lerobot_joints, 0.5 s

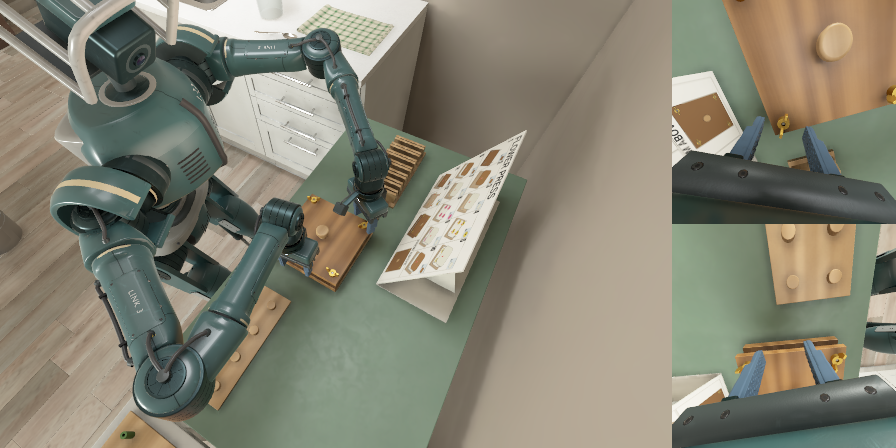R joints 90 53 -95 130 -93 86 5, 340 -175 951, 0 0 -100, -95 30 0, 54. L joints 97 6 -108 75 102 -75 -78, 490 -20 932, 0 0 -100, -57 82 0, 54. Torso joints 404. Base. Camera 478 -495 1680, -7 52 -85, 99 12 -1
{"right_j1.pos": 90.5, "right_j2.pos": 52.5, "right_j3.pos": -94.9, "right_j4.pos": 129.9, "right_j5.pos": -93.0, "right_j6.pos": 86.3, "right_j7.pos": 5.1, "right_grip.pos": 49, "left_j1.pos": 97.4, "left_j2.pos": 5.6, "left_j3.pos": -108.3, "left_j4.pos": 75.4, "left_j5.pos": 102.1, "left_j6.pos": -75.0, "left_j7.pos": -78.0, "left_grip.pos": 49, "t1.pos": 404.3, "forward.pos": 0.0, "left.pos": 0.0, "turn_left.pos": 0.0}

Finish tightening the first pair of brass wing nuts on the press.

{"right_j1.pos": 91.0, "right_j2.pos": 48.2, "right_j3.pos": -96.2, "right_j4.pos": 136.0, "right_j5.pos": -93.6, "right_j6.pos": 85.6, "right_j7.pos": -43.7, "right_grip.pos": 49, "left_j1.pos": 97.4, "left_j2.pos": 5.7, "left_j3.pos": -108.4, "left_j4.pos": 75.8, "left_j5.pos": 101.8, "left_j6.pos": -74.8, "left_j7.pos": -77.8, "left_grip.pos": 49, "t1.pos": 405.2, "forward.pos": 0.1, "left.pos": 0.0, "turn_left.pos": 0.0}
